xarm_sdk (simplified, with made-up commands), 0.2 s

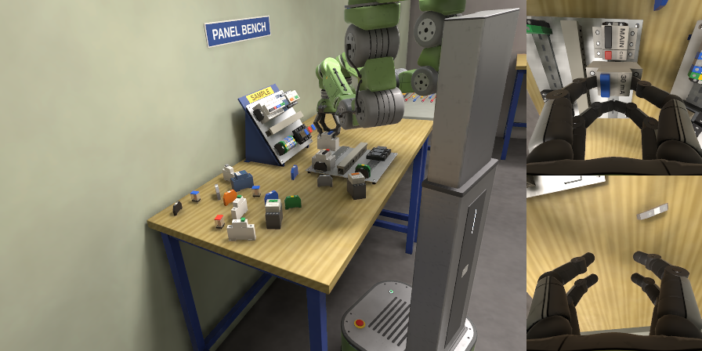R 542 -318 129, 0 1 -100, 99 12 0, 54, tips 18 -35 146, 18 35 147, -18 34 146, -18 -34 146. L 406 -24 145, 0 0 -100, 97 26 0, 37, tips 19 26 146, 18 -27 146, -18 -4 139, -18 5 139. Base. Camera -458 1044 614, 71 -57 -42, -66 -74 -10
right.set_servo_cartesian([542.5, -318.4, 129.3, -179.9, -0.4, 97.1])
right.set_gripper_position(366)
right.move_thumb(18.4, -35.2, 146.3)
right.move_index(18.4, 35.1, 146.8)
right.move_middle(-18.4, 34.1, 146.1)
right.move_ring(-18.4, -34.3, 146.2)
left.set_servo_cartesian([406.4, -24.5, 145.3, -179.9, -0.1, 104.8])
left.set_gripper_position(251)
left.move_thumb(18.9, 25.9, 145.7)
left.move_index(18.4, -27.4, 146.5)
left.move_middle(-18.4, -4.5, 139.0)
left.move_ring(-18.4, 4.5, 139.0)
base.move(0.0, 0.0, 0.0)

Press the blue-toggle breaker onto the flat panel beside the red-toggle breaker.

right.set_servo_cartesian([542.5, -318.5, 129.3, -179.9, -0.4, 97.1])
right.set_gripper_position(367)
right.move_thumb(18.4, -35.8, 146.8)
right.move_index(18.4, 35.0, 146.9)
right.move_middle(-18.4, 34.0, 146.2)
right.move_ring(-18.4, -33.9, 146.3)
left.set_servo_cartesian([406.5, -24.2, 116.7, -180.0, -0.2, 104.7])
left.set_gripper_position(152)
left.move_thumb(18.7, -19.2, 119.7)
left.move_index(18.4, 32.5, 101.5)
left.move_middle(-18.4, 30.4, 111.0)
left.move_ring(-18.4, -29.5, 112.0)
